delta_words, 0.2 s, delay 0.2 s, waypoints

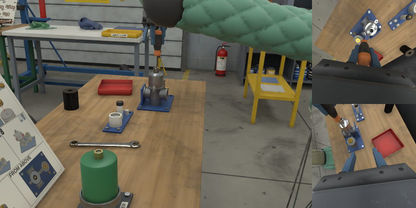R -18 241 1414, -19 75 -63, -96 0 29, 50. L 11 215 1233, 0 100 0, -92 0 -40, 29. Camera 467, 1 36 93, 100 -2 0

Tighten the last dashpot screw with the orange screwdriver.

R right 0 tipaway 0 L left 3 up 6 near 2 tipnear 1 ccw 36 close 29
